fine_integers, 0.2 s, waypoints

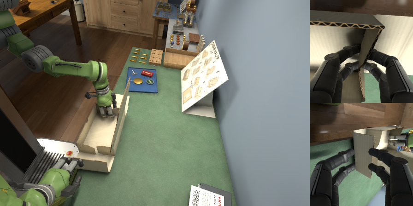R 493 -238 918, 2 69 -72, -3 72 69, 28, tips 18 -21 147, 18 22 146, -18 23 146, -18 -21 146. L 513 94 841, 16 0 -99, -5 100 -1, 0, tips 18 5 144, 18 -7 145, -18 -6 144, -18 6 144. Base. Camera 716 -446 1495, 1 71 -70, 99 10 12
49261,-23823,91763,-321,28923,11610,2754,1815,-2109,14680,1842,2245,14643,-1842,2269,14643,-1842,-2121,14644,51309,9393,84108,-825,29770,-29,0,1775,505,14445,1842,-683,14501,-1842,-605,14401,-1842,585,14405,0,0,0

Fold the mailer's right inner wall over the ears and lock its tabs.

49307,-23883,86438,-308,29170,11517,1376,1814,-1478,14687,1842,1511,14647,-1842,1536,14648,-1842,-1502,14648,51045,9363,82893,-833,29915,10,0,1876,-2500,12325,1842,3678,10968,-1842,3540,11066,-1842,-3673,11066,29,-20,-8
